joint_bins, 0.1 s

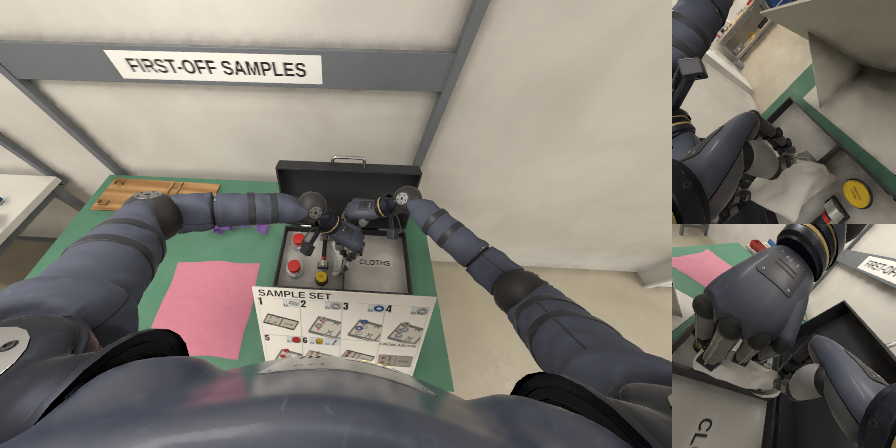R joints 38 22 -55 75 83 -52 -57, 521 1 995, 3 21 -98, 13 97 21, 0, tips 16 37 125, 17 52 126, 7 50 125, -10 43 56, -22 42 51. L joints 59 29 -93 93 -93 44 136, 418 -2 996, 0 0 -100, 15 99 0, 0, tips 13 -37 124, 24 -48 125, 6 -50 126, -10 -43 56, -22 -42 51. Torso joints 938. Base. Head 6 57. Camera 120 7 1636, 54 5 -84, 10 -100 0

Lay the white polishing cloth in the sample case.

126 130 130 126 131 128 122 0 128 128 128 128 128 128 128 128 128 128 128 128 128 128 128 127 123 127 124 125 127 131 0 128 128 128 128 128 128 128 128 128 128 128 128 128 128 128 128 128 128 128 128 128
